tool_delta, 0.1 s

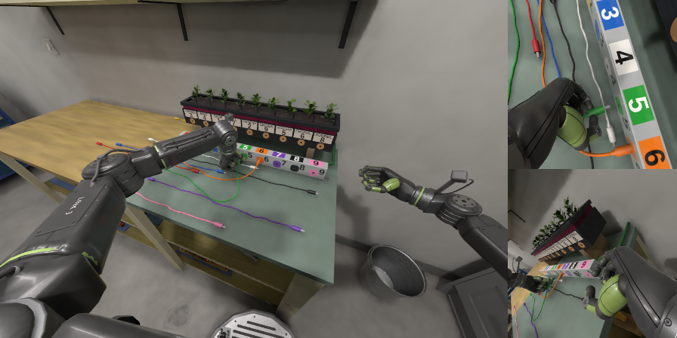R 339 395 381, -96 21 16, 17 1 99, 8, tips 17 30 106, 18 64 107, 6 44 74, -10 40 66, -22 39 60. L -57 476 546, 60 76 25, 80 -56 -21, 2, tips 17 -34 107, 18 -57 107, 7 -45 63, -10 -43 56, -22 -42 51. Base. Camera 505, 0 68 74, 100 0 0

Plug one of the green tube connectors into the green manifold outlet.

R500500500500500500501t500499500i500500500m500500500r500501500l500500500 L499500500500500500498t500495498i501506497m500500500r500500500l500500500 B500500500
